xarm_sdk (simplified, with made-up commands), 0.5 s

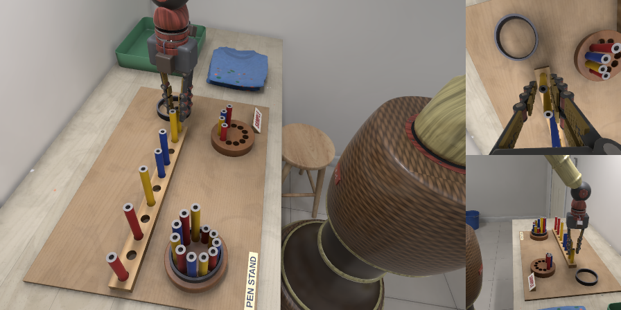R 646 12 106, 0 0 -100, -100 8 0, 26. Camera 435 506 553, 7 -65 -75, -97 -23 10
arm.set_servo_cartesian([645.6, 11.9, 105.9, 179.8, 0.0, -94.3])
arm.set_gripper_position(165)

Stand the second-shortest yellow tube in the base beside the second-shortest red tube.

arm.set_servo_cartesian([645.8, 12.2, 103.9, 179.9, 0.0, -94.3])
arm.set_gripper_position(64)
